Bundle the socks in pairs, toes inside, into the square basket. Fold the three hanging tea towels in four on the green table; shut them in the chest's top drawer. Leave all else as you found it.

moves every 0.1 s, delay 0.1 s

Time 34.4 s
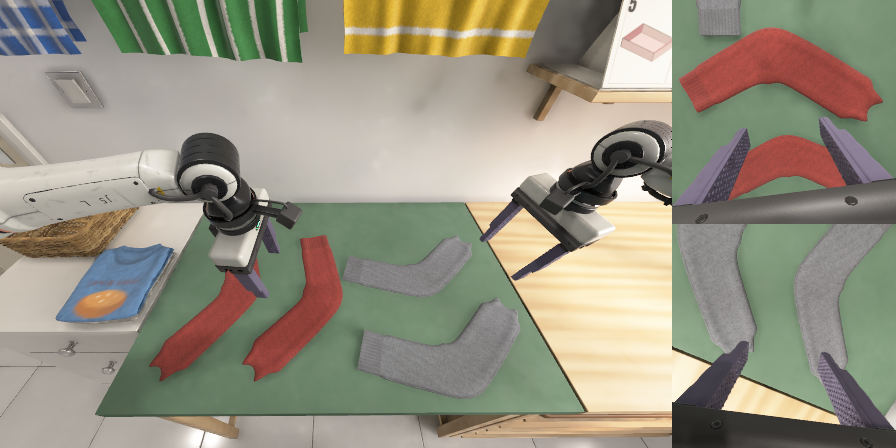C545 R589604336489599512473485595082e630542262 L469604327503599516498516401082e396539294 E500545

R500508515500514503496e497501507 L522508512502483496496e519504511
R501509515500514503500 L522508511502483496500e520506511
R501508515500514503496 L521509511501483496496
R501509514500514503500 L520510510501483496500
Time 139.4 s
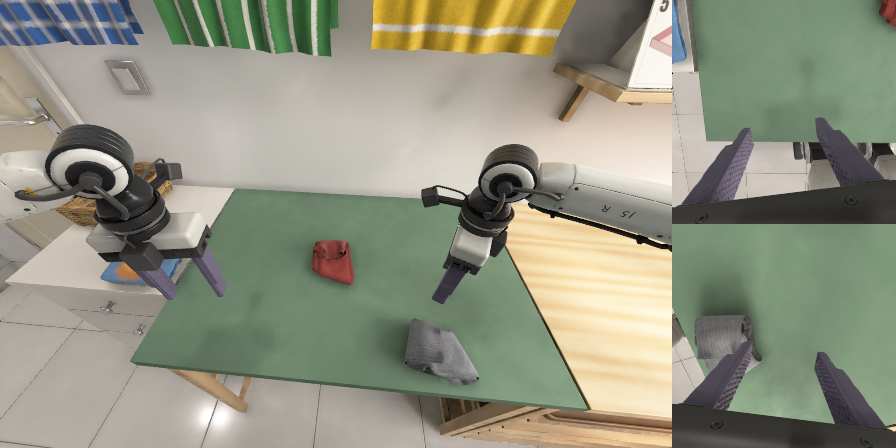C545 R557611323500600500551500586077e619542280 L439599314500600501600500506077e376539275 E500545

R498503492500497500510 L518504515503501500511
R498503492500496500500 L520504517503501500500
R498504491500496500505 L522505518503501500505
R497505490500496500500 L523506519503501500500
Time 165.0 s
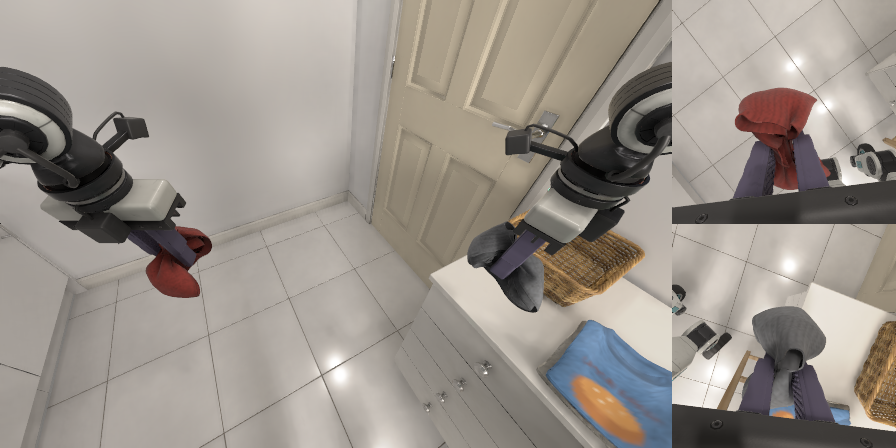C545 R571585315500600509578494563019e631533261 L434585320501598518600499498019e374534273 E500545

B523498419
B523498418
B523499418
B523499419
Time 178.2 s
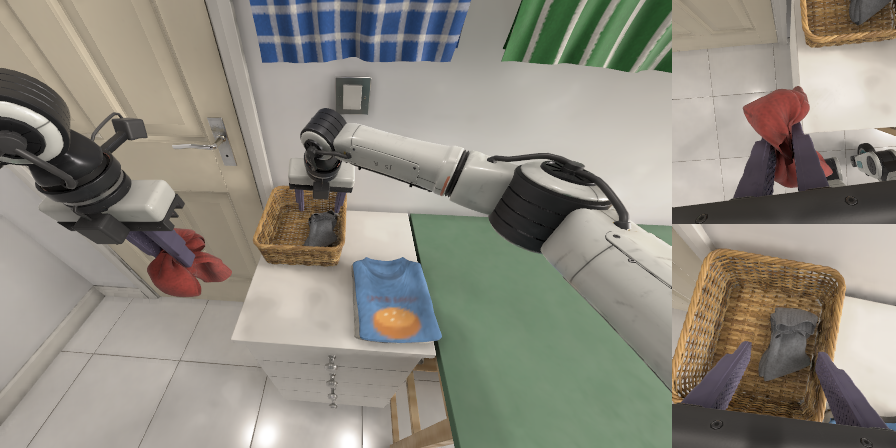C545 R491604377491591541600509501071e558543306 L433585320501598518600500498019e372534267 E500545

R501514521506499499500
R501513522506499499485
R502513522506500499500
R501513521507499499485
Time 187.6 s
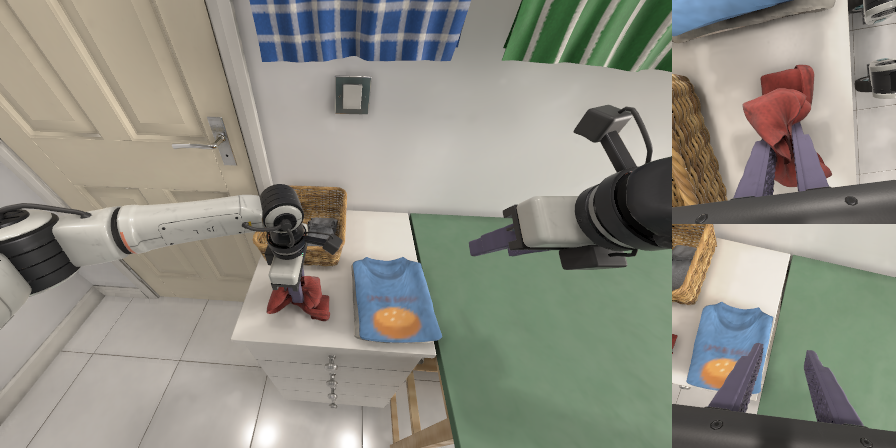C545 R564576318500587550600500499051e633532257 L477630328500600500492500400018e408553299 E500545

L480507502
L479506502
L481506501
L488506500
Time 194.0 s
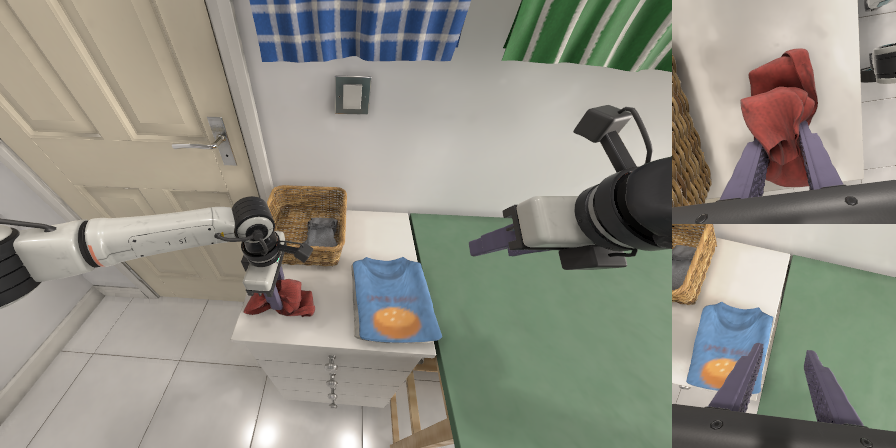C545 R564576318500587550600500499051e633532257 L466636329500600500492500400034e401554294 E500545

hold
hold
L500500500500500500517
hold
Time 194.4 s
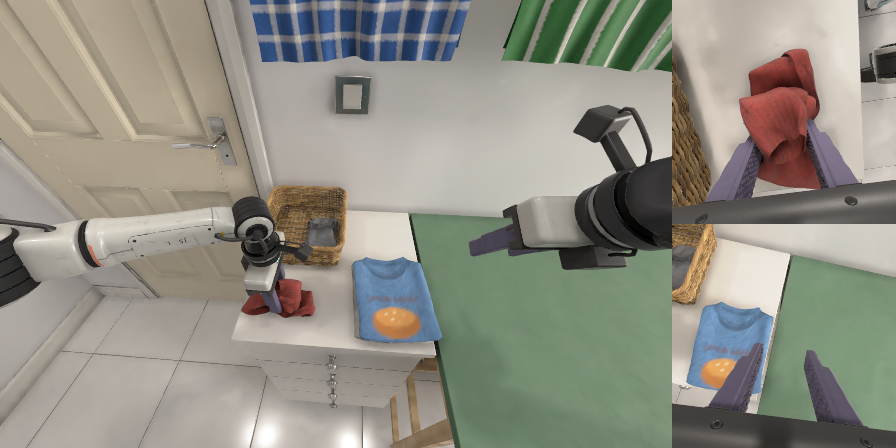C545 R564576318500587550600500499051e633532257 L466636329500600500492500400060e401554294 E500545

hold
hold
L500500500500500500516
hold
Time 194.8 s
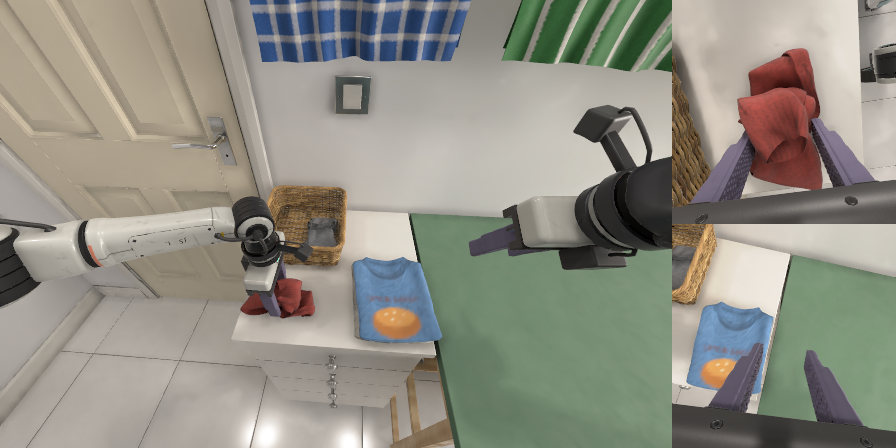C545 R564576318500587550600500499051e633532257 L466636329500600500492500400077e401554294 E500545

L500500500500500500516
hold
hold
hold
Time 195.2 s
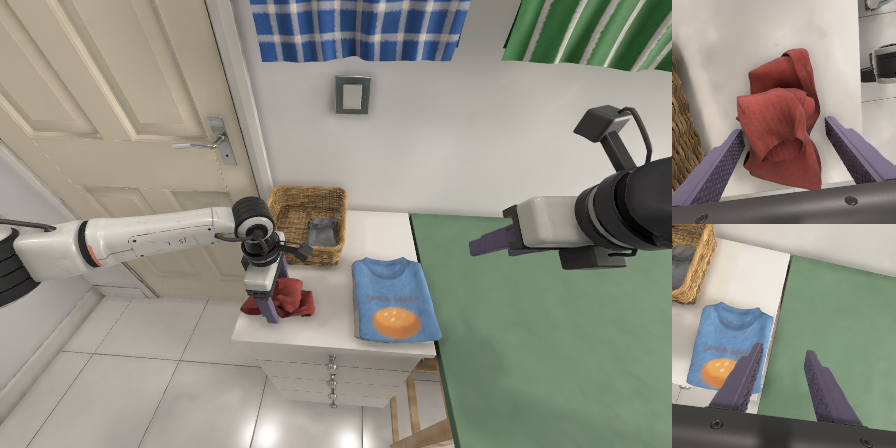C545 R564576318500587550600500499051e633532257 L466636329500600500492500400099e401554294 E500545

L500500500500500500517
hold
L500499500
hold
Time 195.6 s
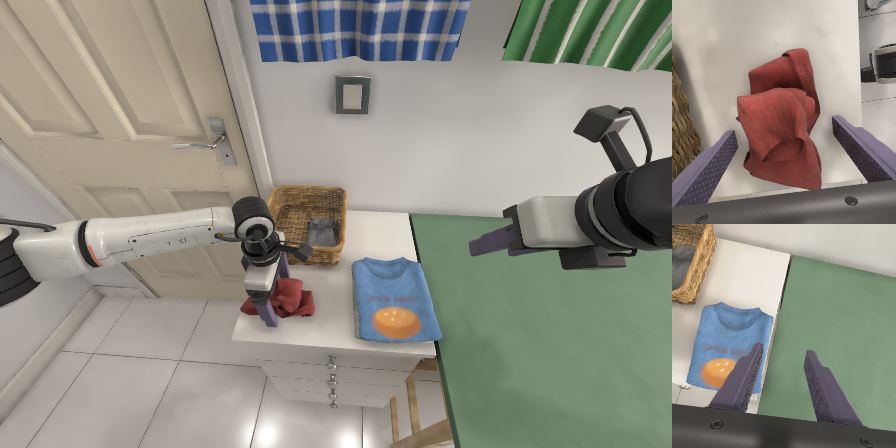C545 R564576318500587550600500499051e633532257 L466636329500600500492500400116e401554294 E500545

hold
hold
L500498500
L500486500
L500473500
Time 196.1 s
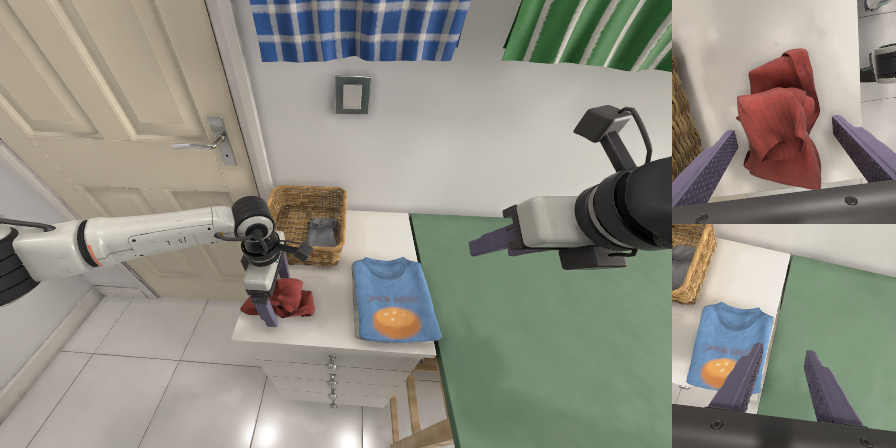C545 R564576318500587550600500499051e633532257 L466635329500600500492500400116e401553294 E500545

L500468500
L500469500500499500491
L504477499499492500500
L508487497499486500483
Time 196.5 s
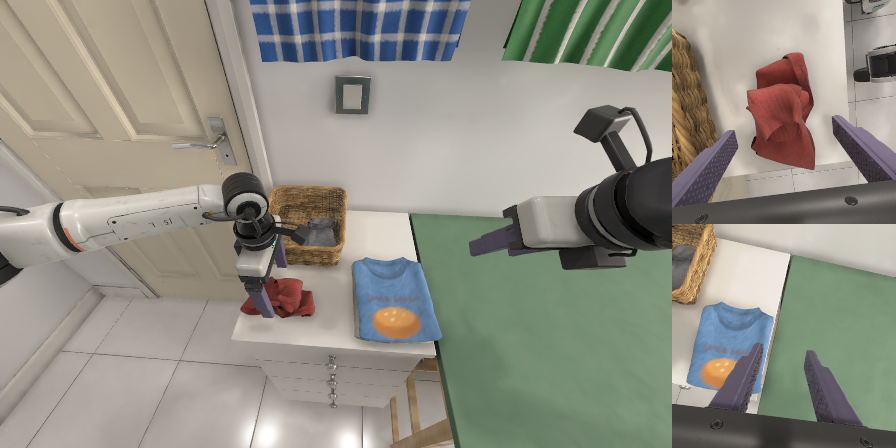C545 R564576318500587550600500499051e633532257 L466621329500600501494501400116e400547295 E500545

L510491498500484500500
L511491498500483500491
L511491497500483500500
L510491497500483500491
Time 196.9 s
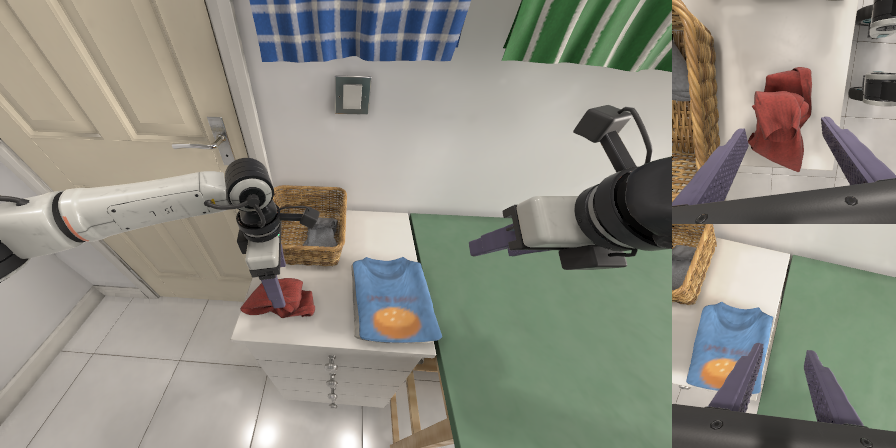C545 R564576318500587550600500499051e633532257 L471617328500600500520500402090e403547297 E500545

L510490497500484500500
L511490498500484500492
L510491498499483500500
L510491497499483500491
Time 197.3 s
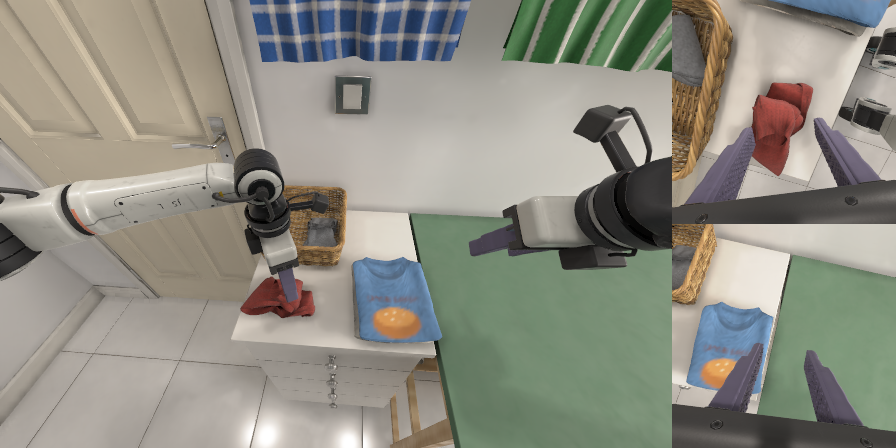C545 R564576318500587550600500499051e633532257 L476613327500600500544500410073e406546299 E500545

L510491497500484500500
L510491498500485500500
L506495499500491500500
L502499499500497500500
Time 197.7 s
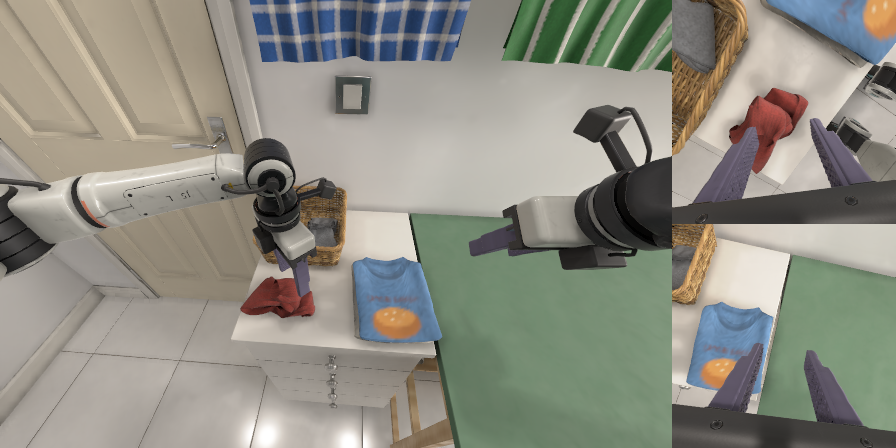C545 R564576318500587550600500499051e633532257 L480609326500600500564500423064e409545301 E500545

L500500499
hold
L499501500500501500510
L496505502500507500500
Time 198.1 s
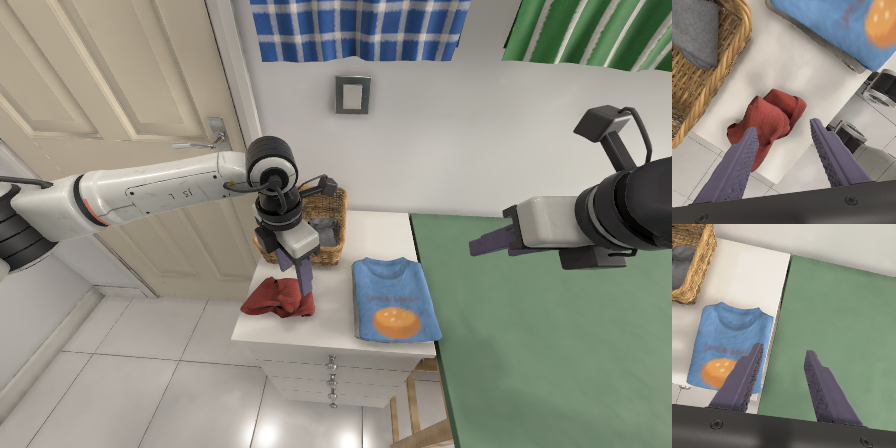C545 R564576318500587550600500499051e633532257 L480609325500600500565500424064e409545300 E500545

L492509503500514500520
L490510503500517500500
L490510503500517500509
L491510503500517500500
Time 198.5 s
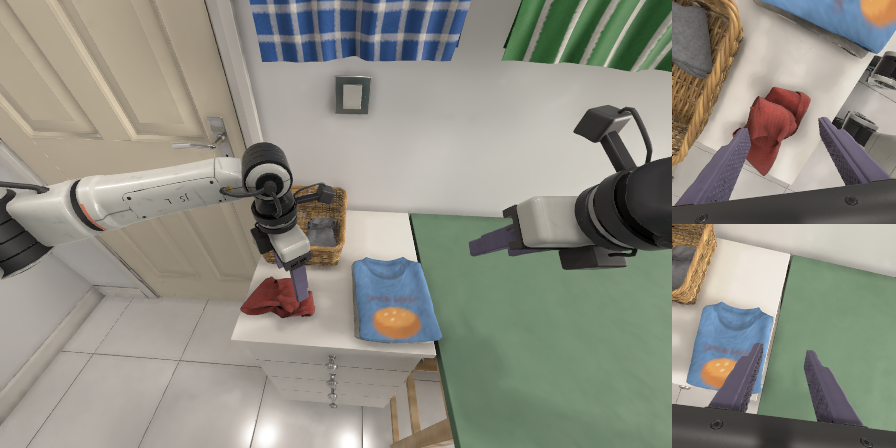C545 R564576318500587550600500499051e633532257 L476612326500600500547500412093e406546299 E500545

L491510503501517500510
L490510502501517500500
L490510502500516500509
L491510503500516500500
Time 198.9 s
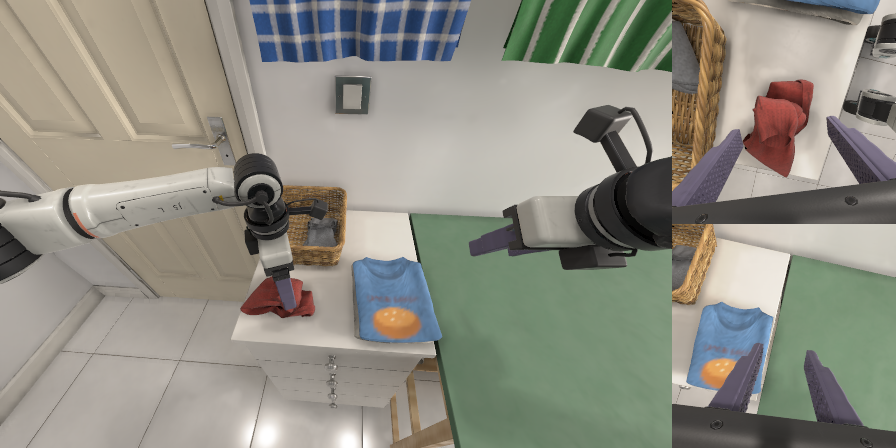C545 R564576318500587550600500499051e633532257 L472617328500600500523500403112e403547297 E500545

L491510503500517500510
L491510503500517500500
L491511503500515500500
L494516501500509500500
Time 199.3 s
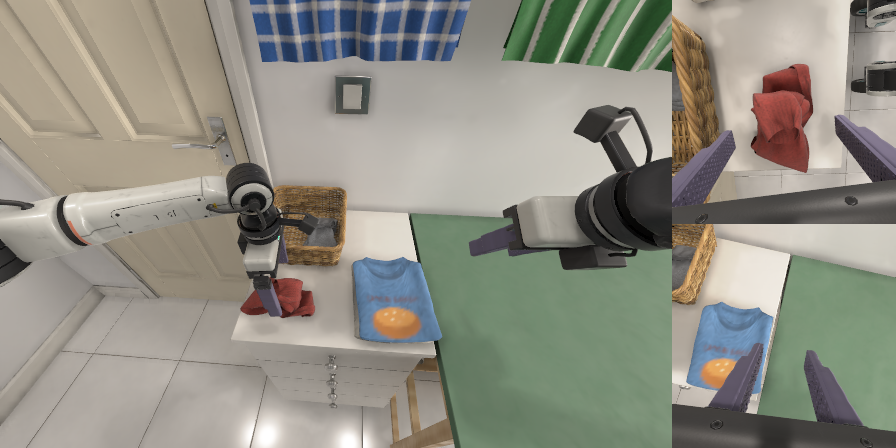C545 R564576318500587550600500499051e633532257 L468622329500600500497500400122e401549296 E500545

L498521500
L500523501
L501524500e503507500
L500524500
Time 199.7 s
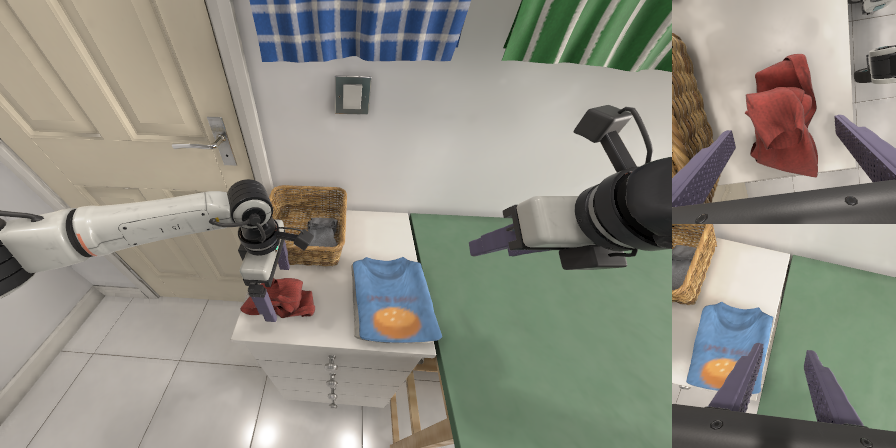C545 R564576318500587550600500499051e633532257 L467631329500600500492500400122e401552295 E500545

L500521500
L500513500
hold
hold
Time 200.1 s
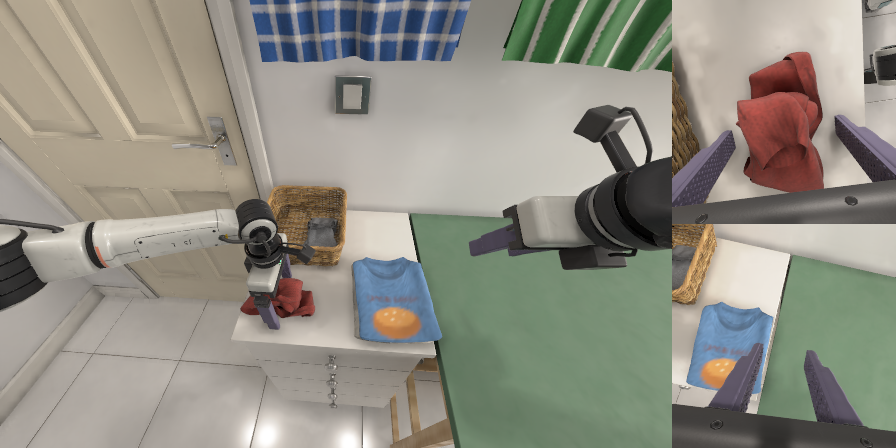C545 R564576318500587550600500499051e633532257 L467638329500600500492500400122e402555295 E500545

L500500499500500500486
hold
L500500500
hold
L500500500500500500487
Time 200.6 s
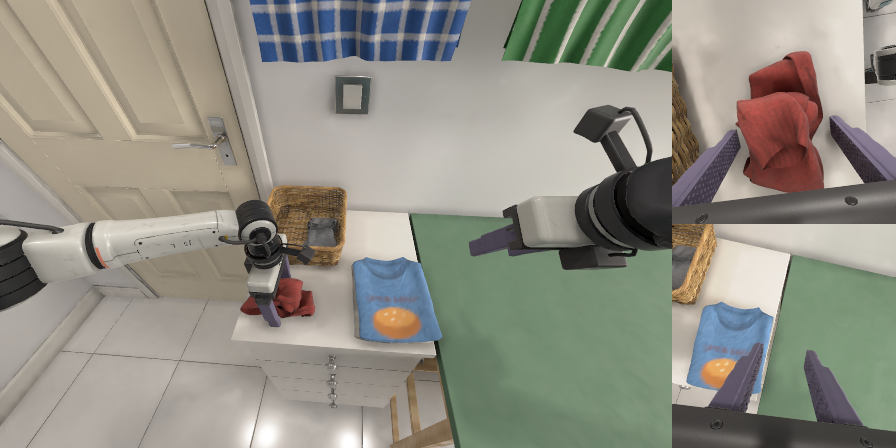C545 R564576318500587550600500499051e633532257 L467638329500600500492500400108e402555295 E500545

hold
L500500500500500500487
hold
L500500500500500500486
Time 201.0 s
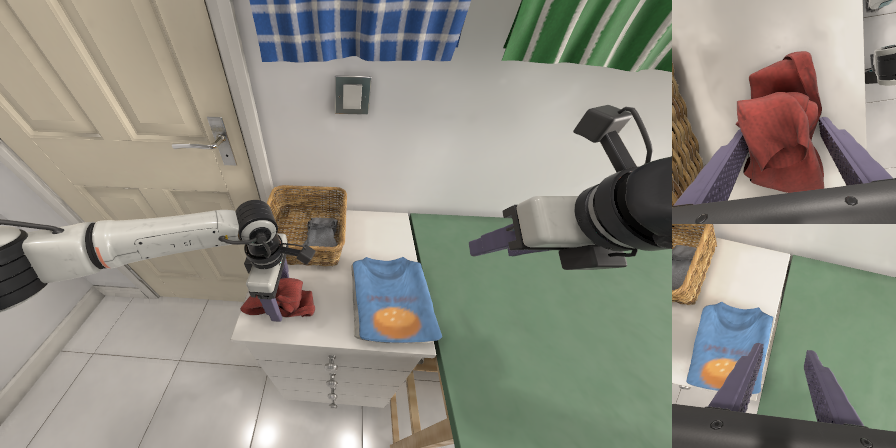C545 R564576318500587550600500499051e633532257 L467638329500600500492500400082e402555295 E500545

hold
hold
hold
L500500500500500500490
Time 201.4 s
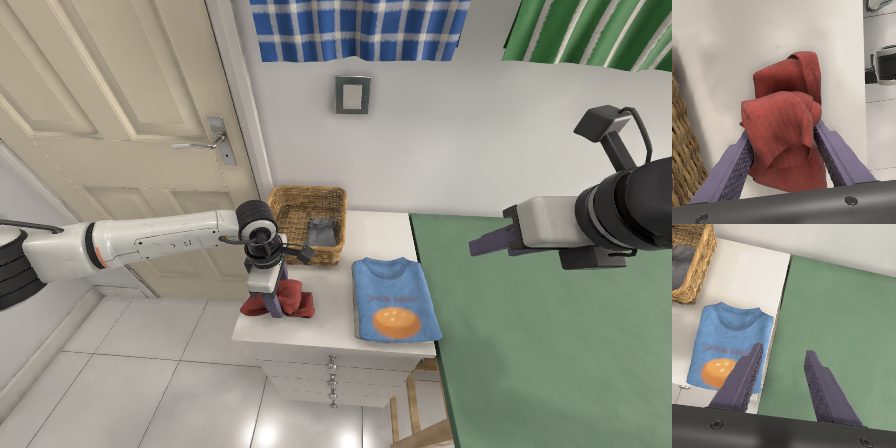C545 R564576318500587550600500499051e633532257 L467638329500600500492500400068e402555295 E500545

L500500500500500500490
L500500500500500500497
hold
L500500500500500500490
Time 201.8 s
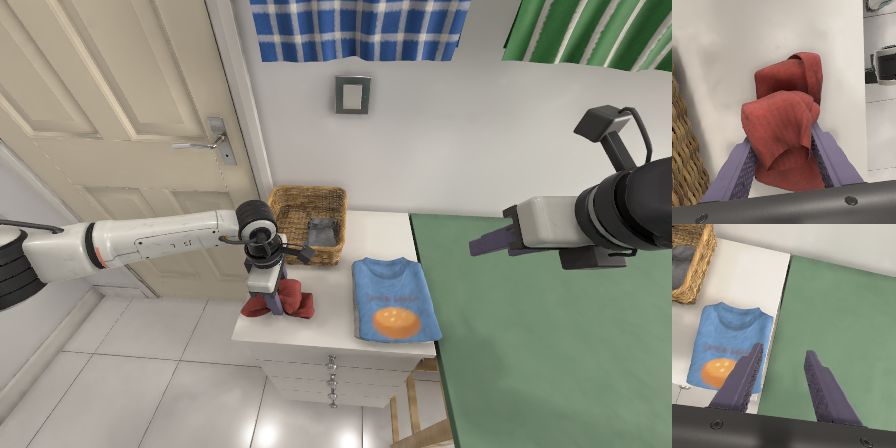C545 R564576318500587550600500499051e633532257 L467638329500600500492500400055e402555295 E500545

L500500500500500500490
L500500500500500500496
hold
hold
hold
